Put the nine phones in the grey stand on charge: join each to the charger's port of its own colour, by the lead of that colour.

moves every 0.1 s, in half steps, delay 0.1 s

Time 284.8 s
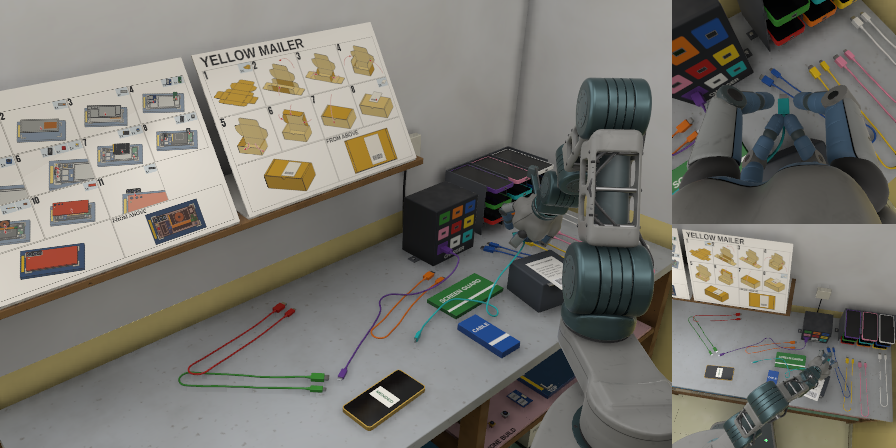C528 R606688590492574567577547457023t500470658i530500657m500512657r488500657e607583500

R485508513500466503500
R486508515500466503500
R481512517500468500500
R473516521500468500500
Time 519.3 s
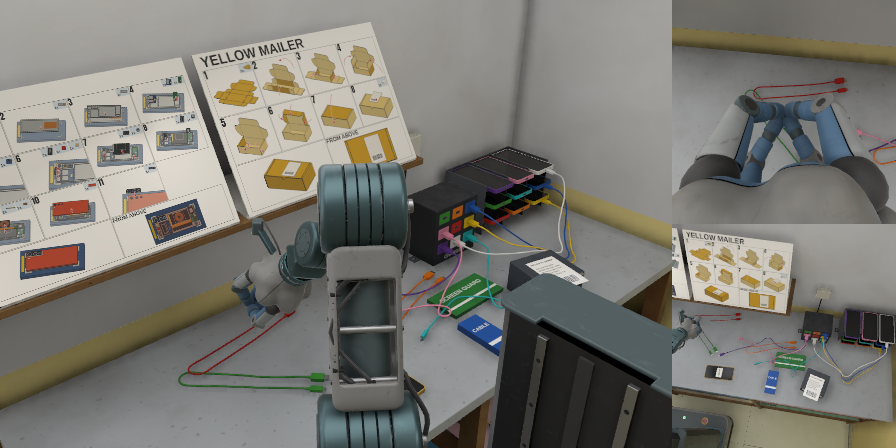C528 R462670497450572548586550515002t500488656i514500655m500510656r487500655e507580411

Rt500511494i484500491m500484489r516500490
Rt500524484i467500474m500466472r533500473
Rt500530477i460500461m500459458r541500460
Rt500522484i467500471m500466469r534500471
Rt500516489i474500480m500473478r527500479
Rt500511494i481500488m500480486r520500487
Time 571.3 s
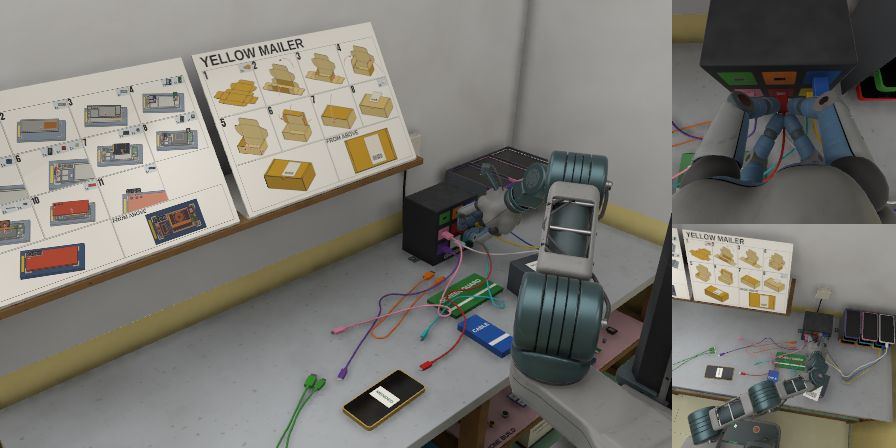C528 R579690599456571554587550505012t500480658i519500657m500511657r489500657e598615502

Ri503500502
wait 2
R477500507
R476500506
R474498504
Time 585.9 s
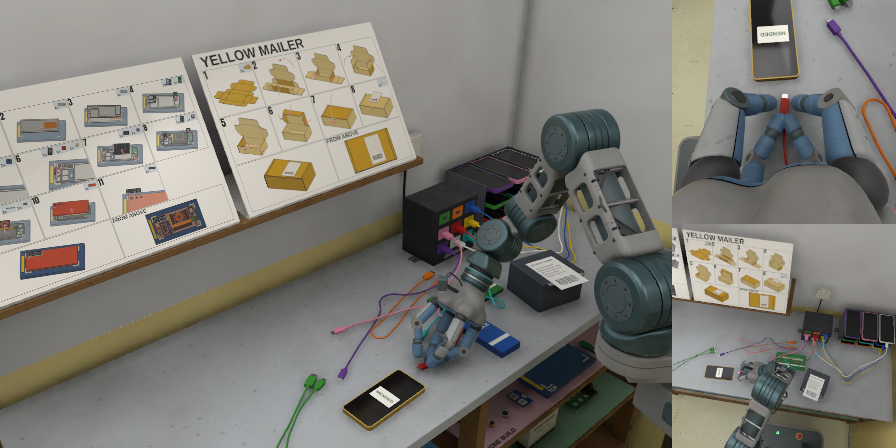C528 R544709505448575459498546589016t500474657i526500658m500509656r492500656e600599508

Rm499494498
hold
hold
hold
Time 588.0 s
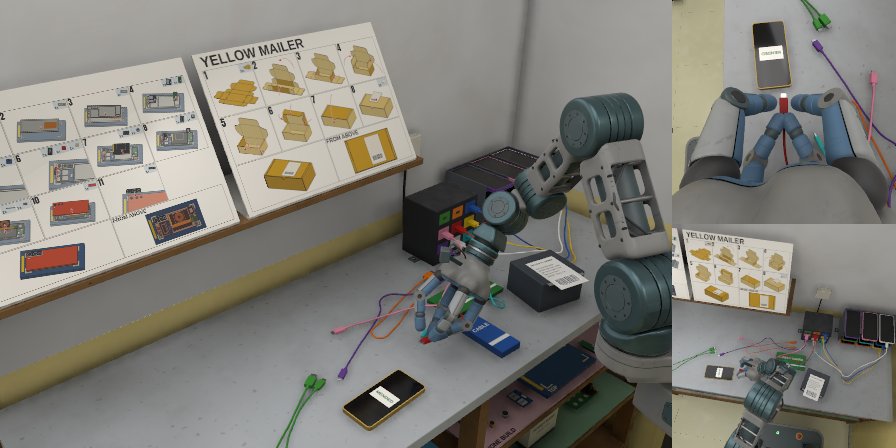C528 R545692507448577463503545589015t500474657i526500658m500508656r491500656e604590499

R518408535505520490500
R518406538505520490500
R519408539503520492500
R520410541503522492500
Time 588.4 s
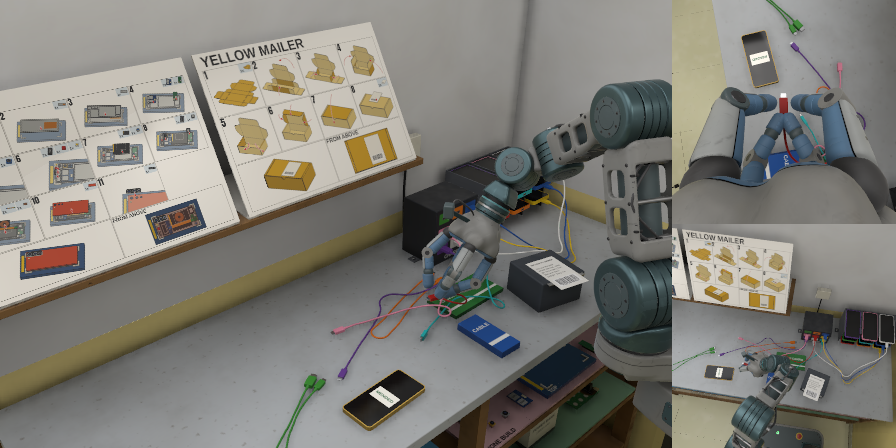C528 R549672515448582474519541589015t500474657i526500658m500508656r491500656e610581486

R526414544503524495500
R530418549502526496500
R535424555499528499500
R538428558500528500500
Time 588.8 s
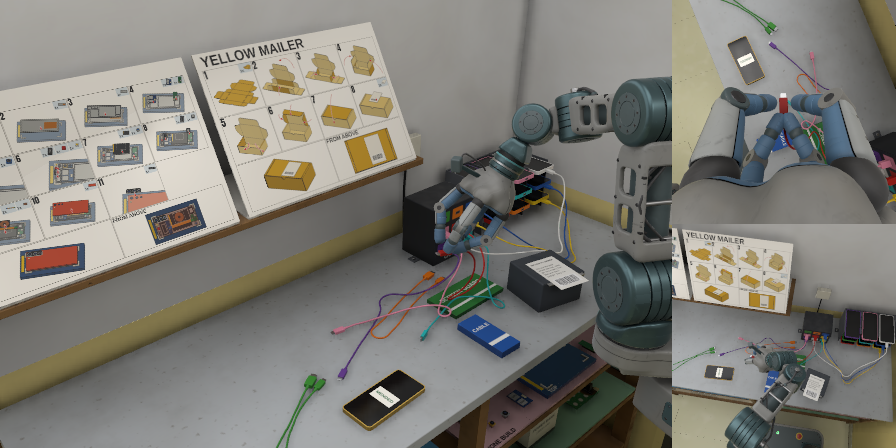C528 R555654525448584486538538585015t500474657i526500658m500508656r491500656e614577478

R539430559500528500500
R538432558499528501500
R538432558499528501500
R539434559499528501500
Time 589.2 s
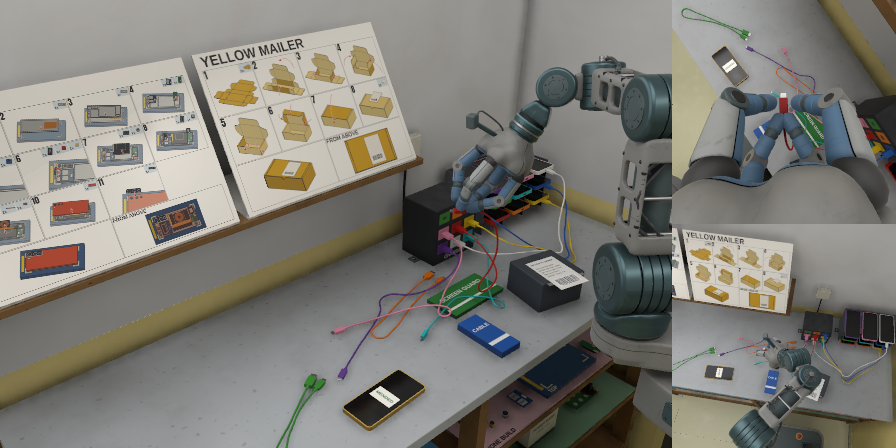C528 R565637539446584498557538573015t500474657i526500658m500508656r491500656e618576480

R542438559500528500500
R545446559500528500500
R549458558499528501500
R556470560499528501500e532496527
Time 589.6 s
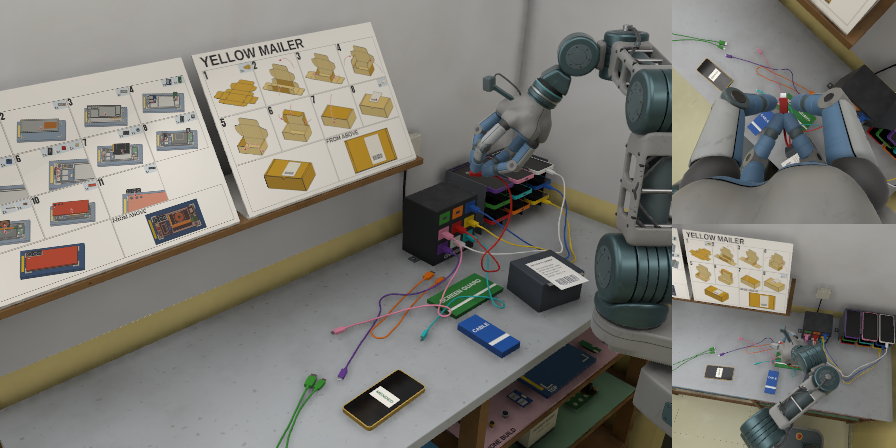C528 R573626550447584508569538561015t500474657i526500658m500508656r491500656e621576485

R563482559500528500500e538494519
R569488559500528500500e536496516
R567492558501528501500
R566494559501528501500
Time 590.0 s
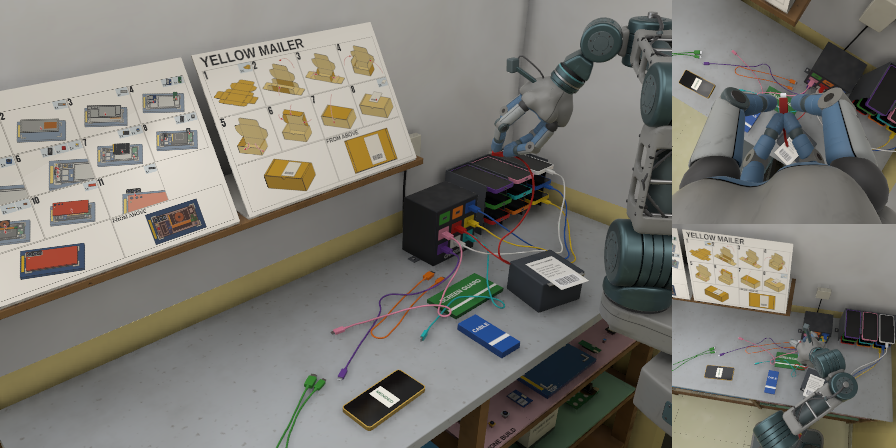C528 R587623563449584519580538546015t500474657i526500658m500508656r491500656e628575491

R567494561500528500500
R567496561500528500500
R568504562500528500500
R567518564500528500500
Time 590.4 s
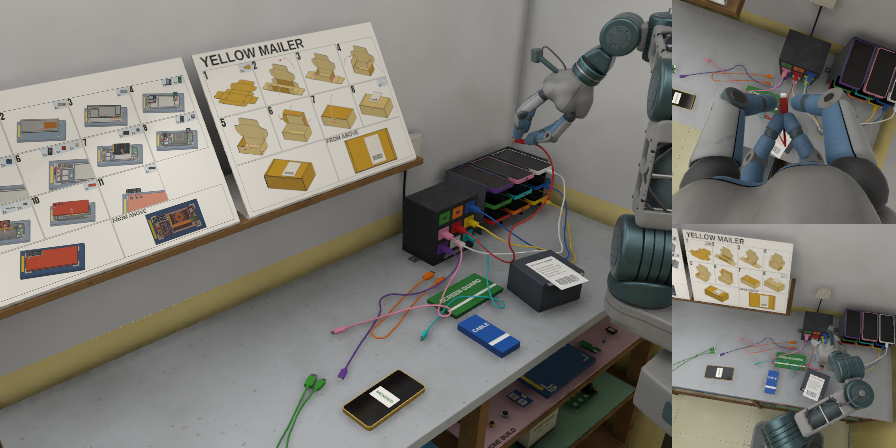C528 R601622576454584529588539528015t500474657i526500658m500508656r491500656e632575496

R561536566501524499500
R554552564501518499500
R547564560501514499500
R546570558500514500500
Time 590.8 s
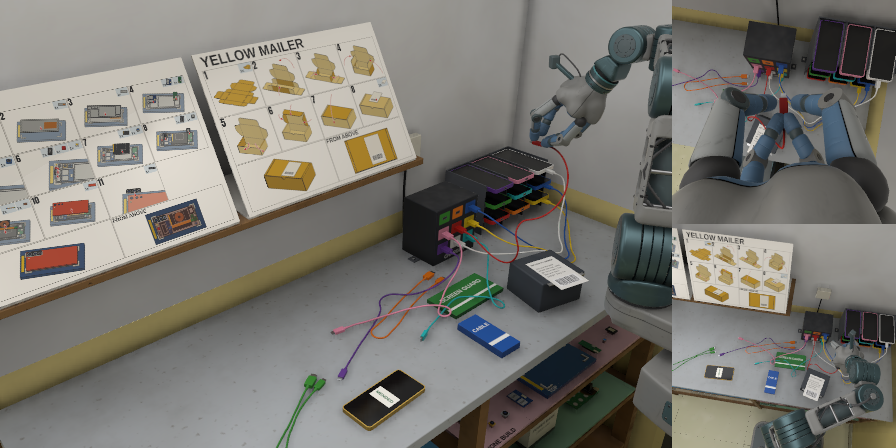C528 R614630590459584535591539514015t500474657i526500658m500508656r491500656e635576501

R542572556501512499500
R540574558501512499500
R538576555501512499500
R535578555501510499500
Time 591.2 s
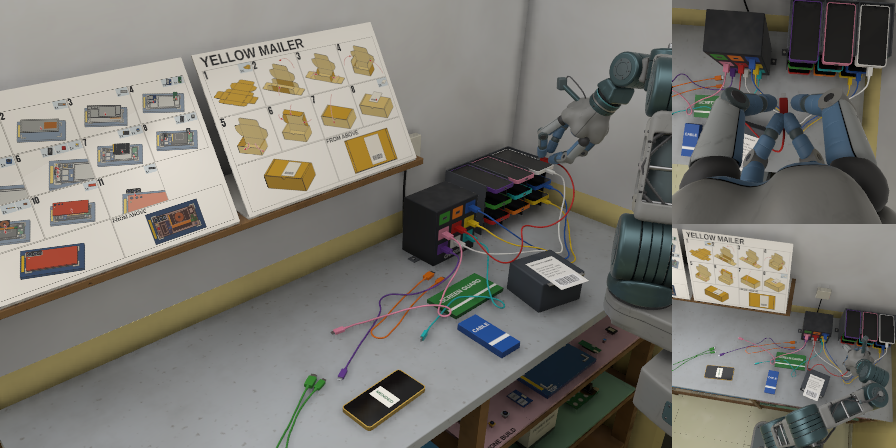C528 R624646603462584539592539505015t500474657i526500658m500508656r491500656e638579510

R524584548501508499500
R512590540501508499500
R494596529
R482598522501502499500
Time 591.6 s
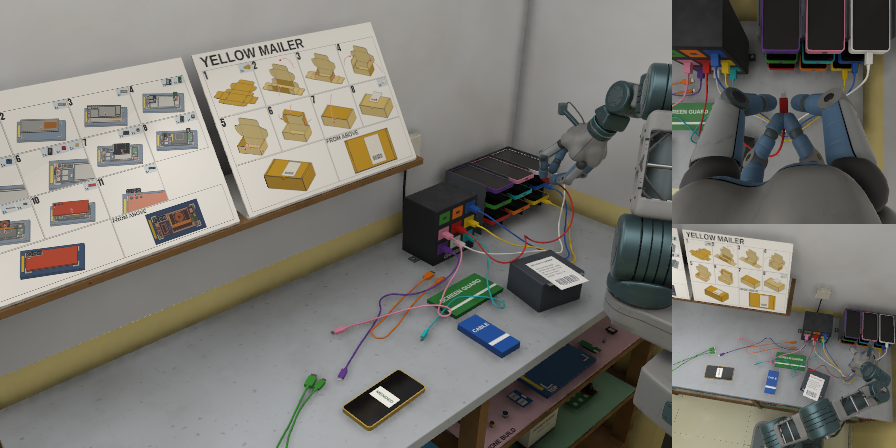C528 R629664613465584541592539500015t500474657i526500658m500508656r491500656e641584521

R475600517
R471598512
R471592510
R474582510
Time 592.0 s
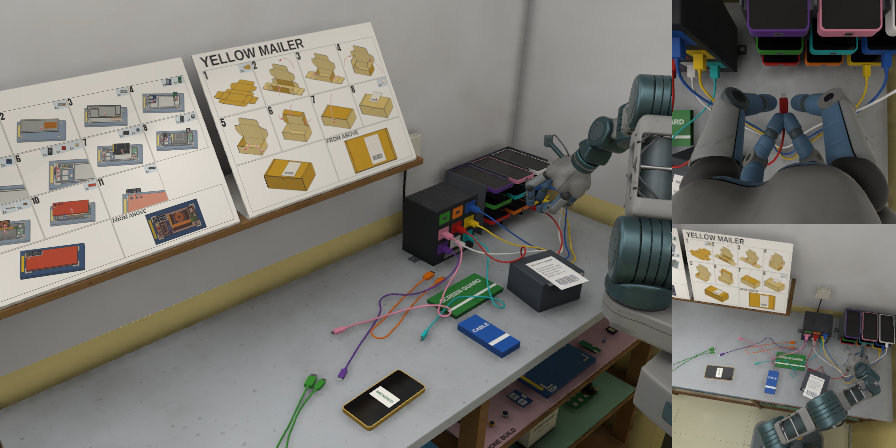C528 R624685616465584541592538499015t500474657i526500658m500508656r491500656e640591530

R478560511
R482540510
R488522508
R491512505
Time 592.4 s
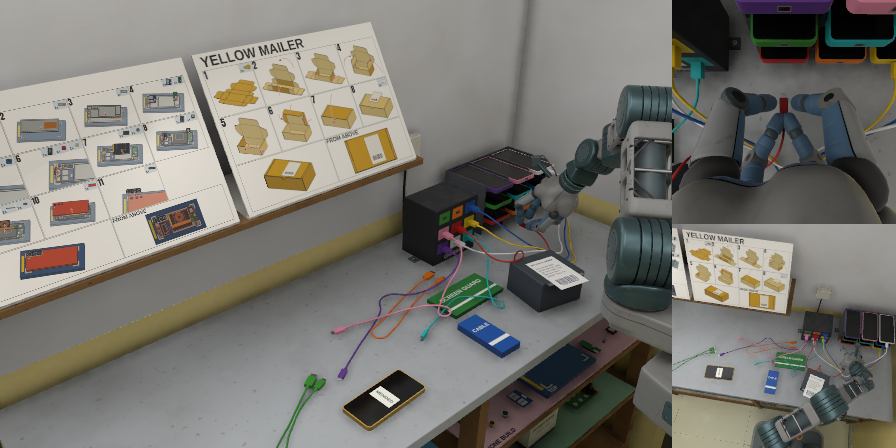C528 R620697619465584541592538499015t500474657i526500658m500508656r491500656e639597536

R496504504
hold
hold
hold
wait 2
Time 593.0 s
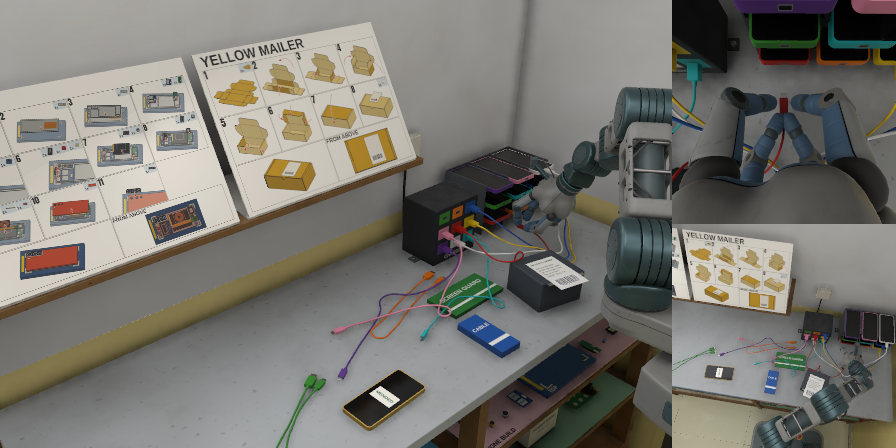C528 R619698620465584542592538499015t500474657i526500658m500508656r491500656e639599537

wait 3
R489502512499502499500
R479504524
R474504531496504498500
R478502530
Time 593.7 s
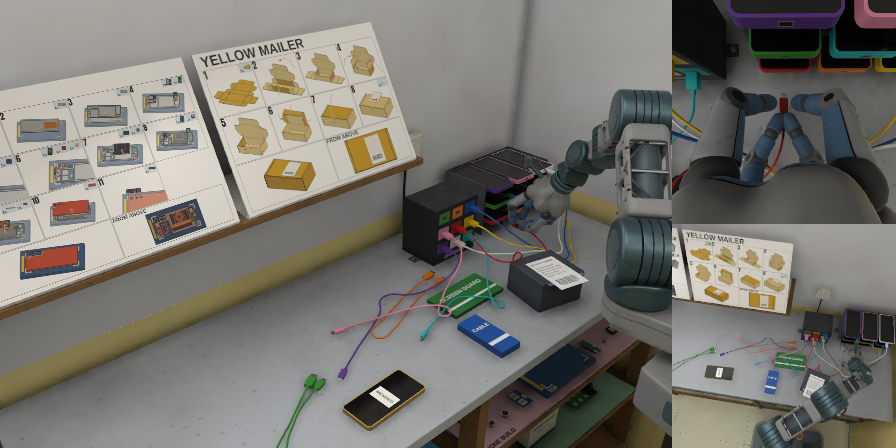C528 R616699624467585541593537497015t500474657i526500658m500508656r491500656e637601540

R482502524500502500500
R485502519
R489500512503502500500
R495498507
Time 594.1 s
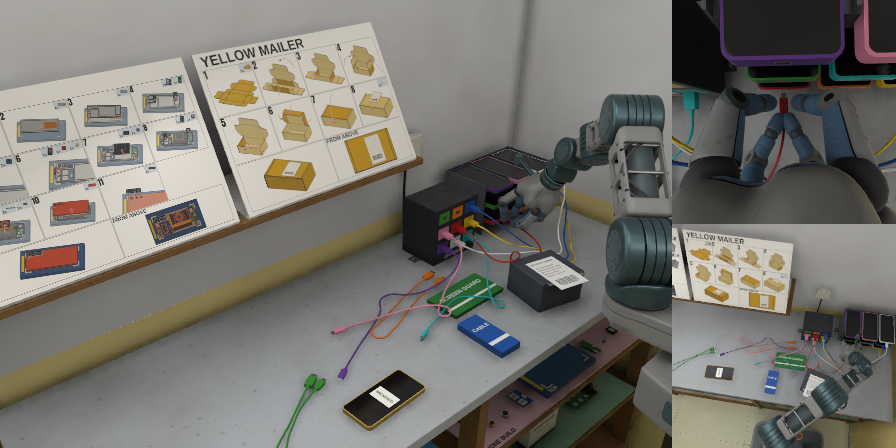C528 R613699628467585541593537496015t500474657i526500658m500508656r491500656e635603542

R496500504501500501500
R496500504
hold
hold
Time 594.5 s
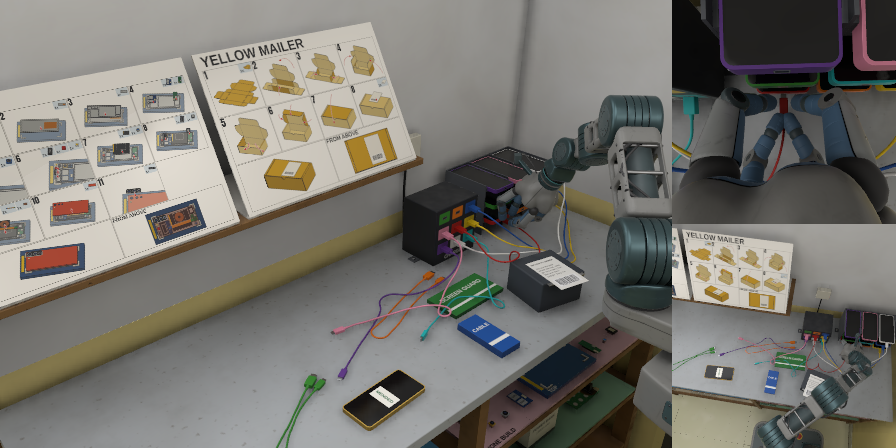C528 R612699629467585542592538496016t500474657i526500658m500509657r491500656e635604543

hold
hold
hold
hold
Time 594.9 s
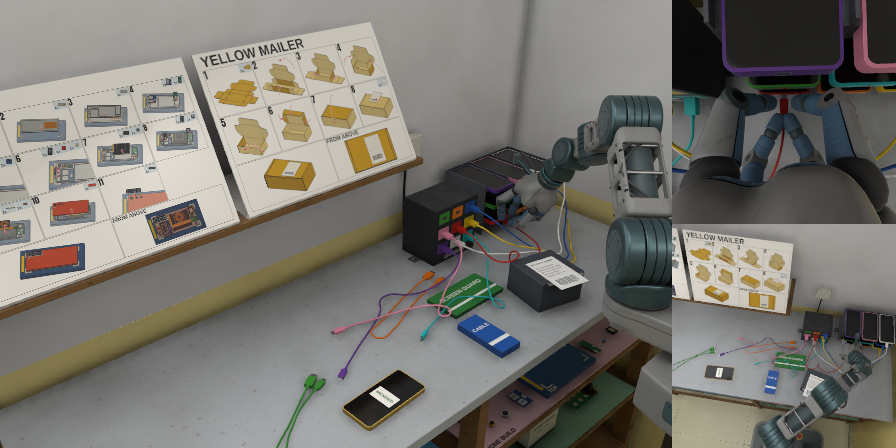C528 R612699629467585542592538496017t500474657i526500658m500510657r490500657e635604543

hold
hold
hold
hold
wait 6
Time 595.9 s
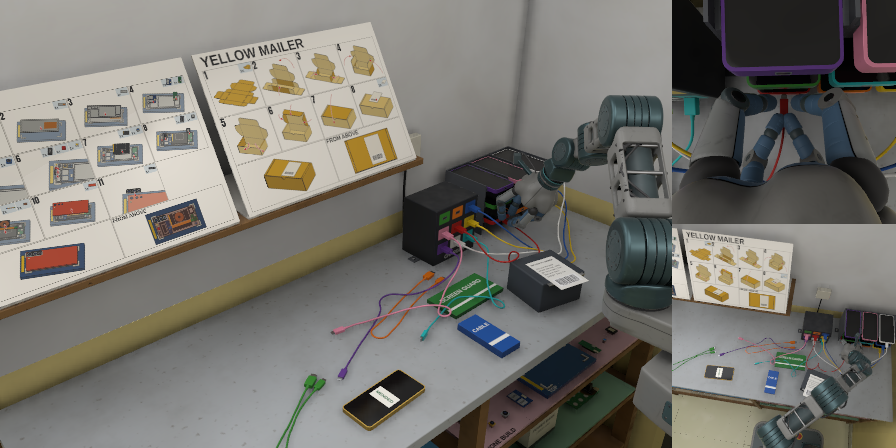C528 R612699629467585542592538496017t500474657i526500658m500510657r490500657e635604543

R505502493
R511504488503500500500
R512510484505500503500
R512516484507500505500
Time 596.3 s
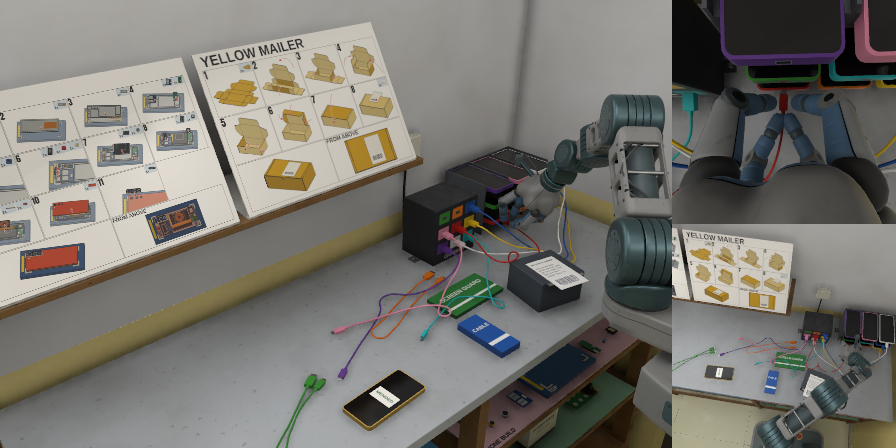C528 R613700627467584543592538497017t500474657i526500658m500510657r490500657e635603542

R512520484507498507500
R512520484507500507500
R514520485508500506500
R509520486508500506500
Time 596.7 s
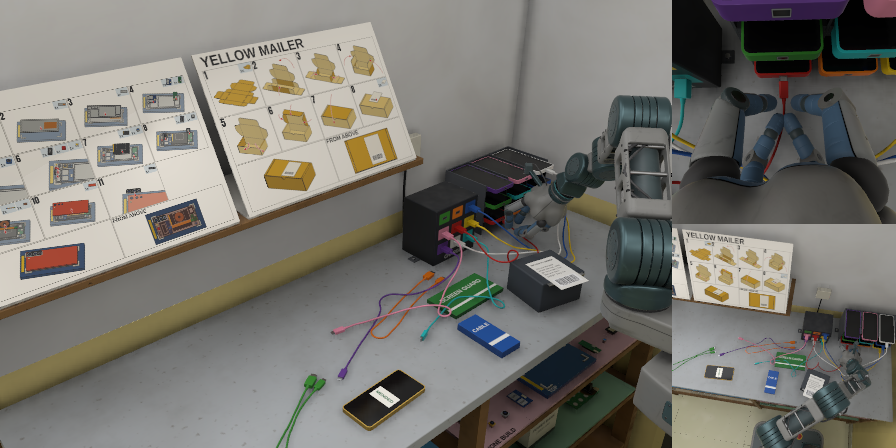C528 R616703624463580547590543499017t500474657i526500658m500510657r490500657e638603541

R508518491508500506500
R507518493507500505500
R504516496
R501514499
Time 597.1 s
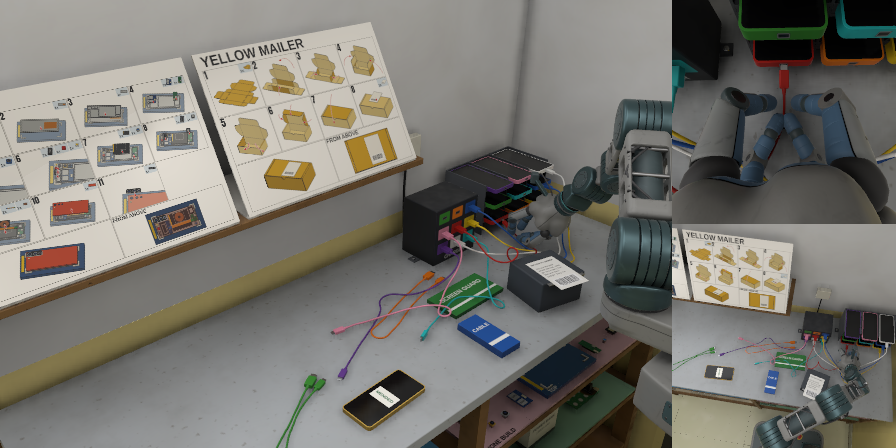C528 R617707622460576551589546502017t500474657i526500658m500510657r490500657e641605542

hold
hold
hold
hold
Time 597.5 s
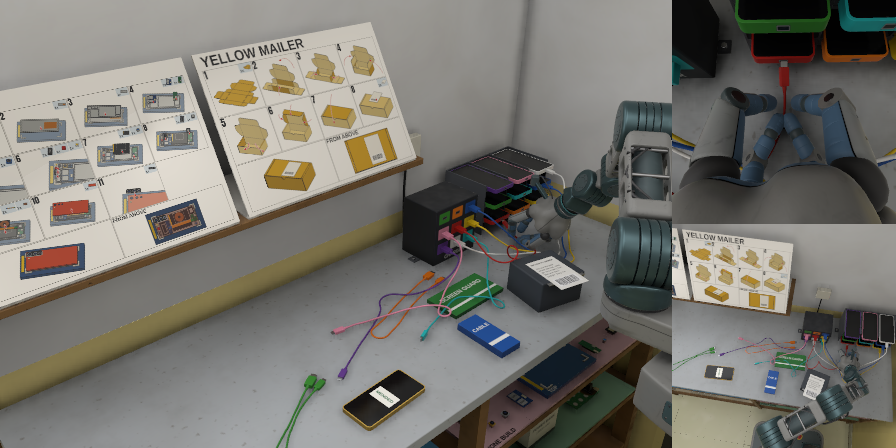C528 R617709622460576551589546502017t500474657i526500658m500510657r490500657e642607542

Rm500492495
hold
hold
Rm500492495
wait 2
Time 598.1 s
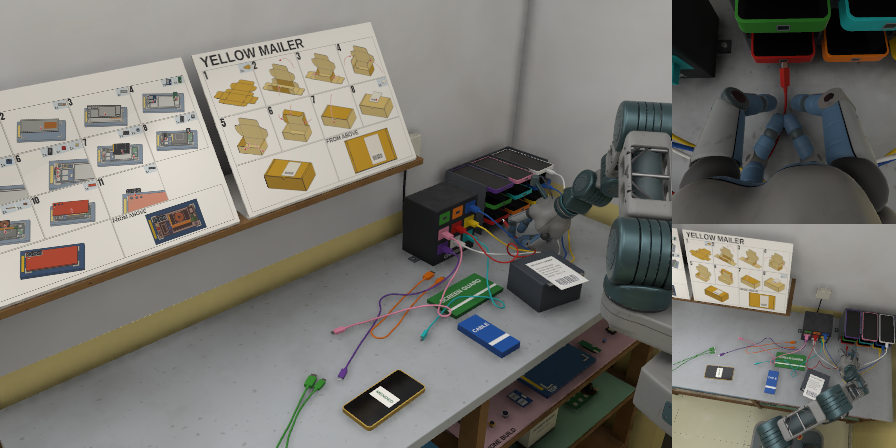C528 R617709622460576551589546502017t500474657i526500658m500510657r490500657e642607542

hold
hold
hold
hold
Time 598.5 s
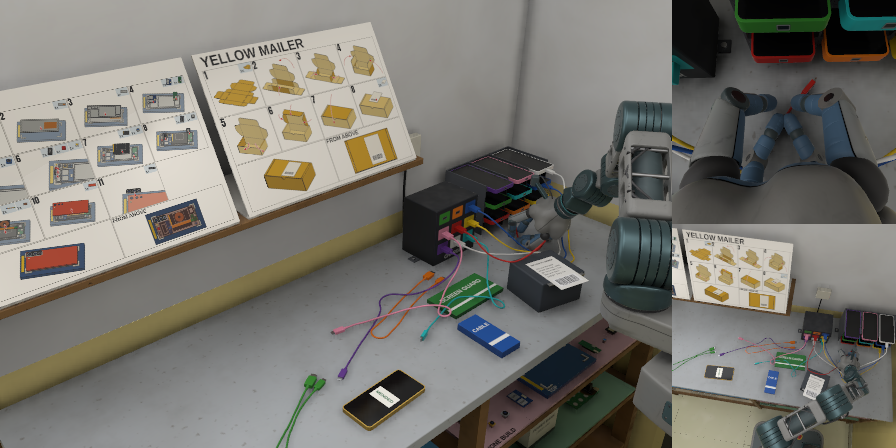C528 R617709622460576551589546502017t500474657i526500658m500510657r490500656e642607542

R501500499
R503502497
R503502495r508500495
R505502493
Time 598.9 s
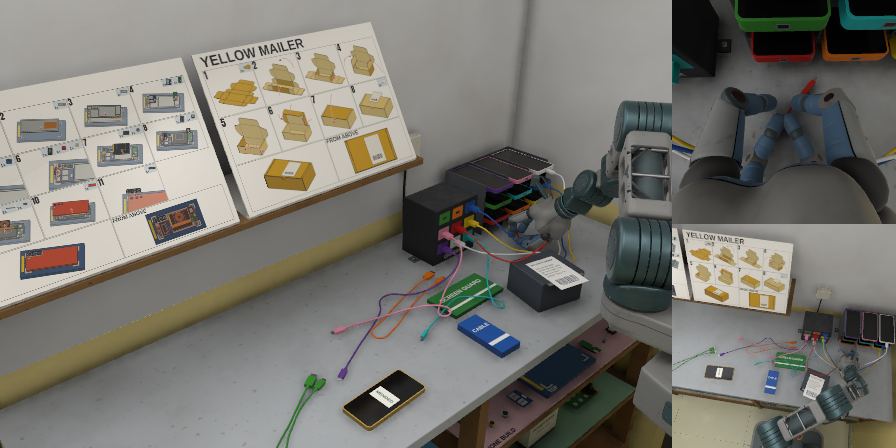C528 R617709622460576551589546502017t500474657i526500658m500510656r490500656e642607542

R506502492
R506502492
R506500492
R506500492
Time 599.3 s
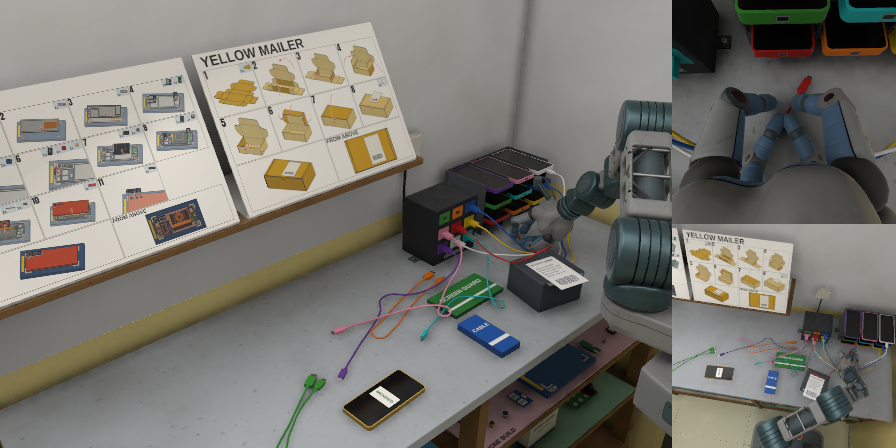C528 R618709621460576552589546502017t500474657i526500658m500510656r490500656e643606541

hold
hold
R501502499
hold
hold
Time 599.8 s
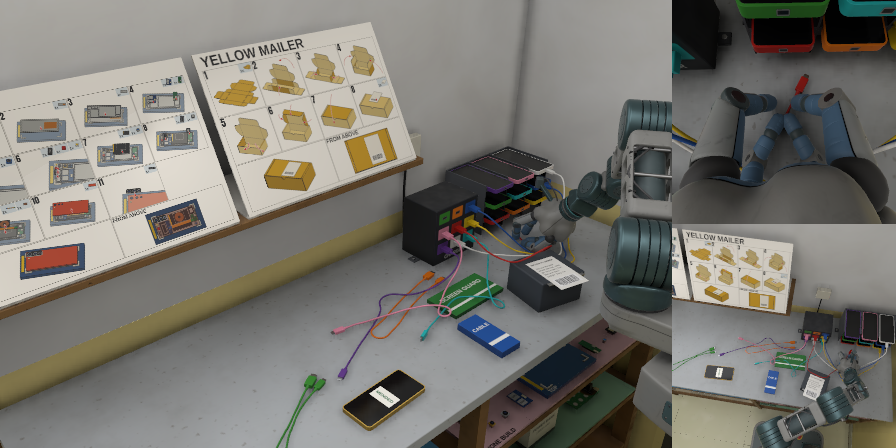C528 R619709620460576551589546502017t500474657i526500658m500510656r490500656e643606541

hold
R498498504501510501500t500505500i494500499m500508501r493500501
R496494511503520503500i494500499
R493492517504526502500t500505500i495500500
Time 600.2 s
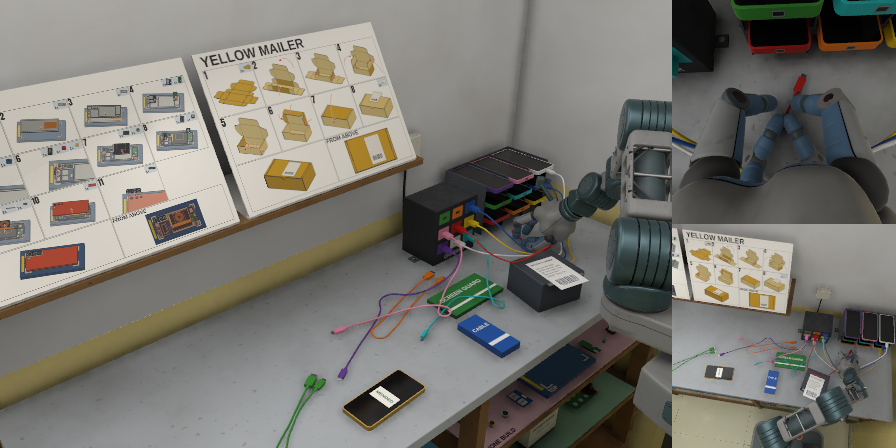C528 R619708620462575554588547498017t500476657i524500657m500512656r488500656e643605541

R493492519504530502500t500505500i496500500
R492490521504534502500t500501500i501500500m500500501r499500500
R492488521504534502500t500507496i489500494m500487494r512500494
R492488521506534500500t500502500i497500500m500500501r499500500
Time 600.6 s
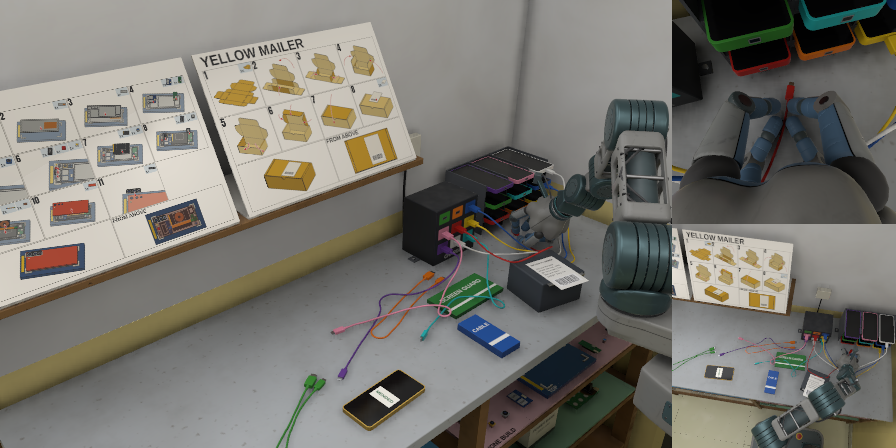C528 R618707625474573563585549479017t500481657i520500657m500517657r484500657e636604538

R495490518506530500500t500508497i488500495m500490494r510500495
R493500514503522500500t500514493i480500489m500481487r519500488
R496510511501514499500t500498501i504500502m500503501r496500502
R496514511501506499500t500495503i506500504m500507503
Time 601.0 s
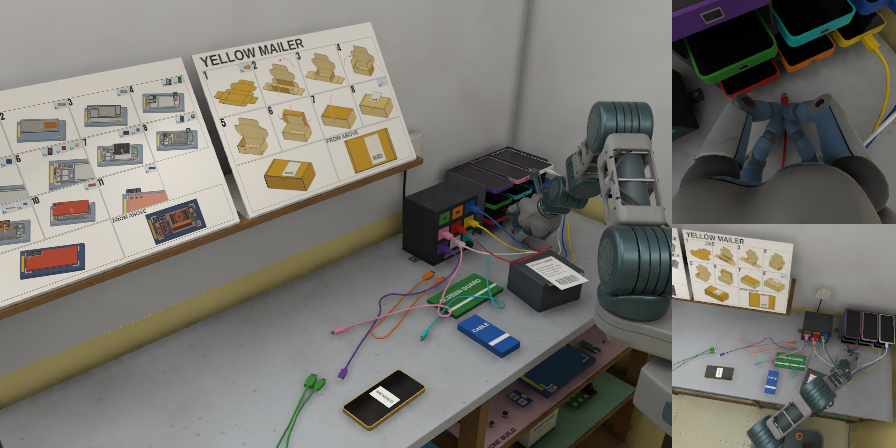C528 R617706628486571569579550465002t500489654i510500653m500510654r490500654e628604536

R496512511
R499512511i503500502r496500502
R501512507
hold
